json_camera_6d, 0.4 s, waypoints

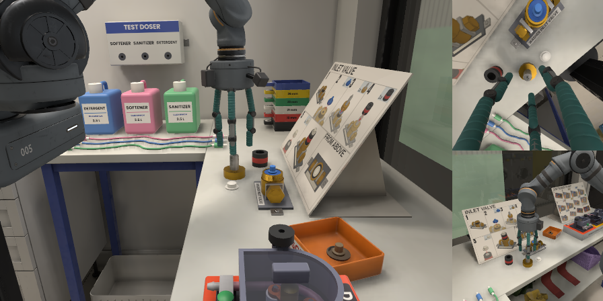R 20 -17 761, 4 95 31, -9 31 -95, 70. Camera 311, -2 -95 -32
{"arm": {"position": [0.020, -0.017, 0.761], "rotation": [0.996, -0.006, -0.093, -0.086, 0.314, -0.946], "gripper": 0.070}}

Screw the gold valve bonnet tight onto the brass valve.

{"arm": {"position": [0.019, 0.038, 0.781], "rotation": [0.985, 0.016, -0.170, -0.167, 0.317, -0.934], "gripper": 0.070}}
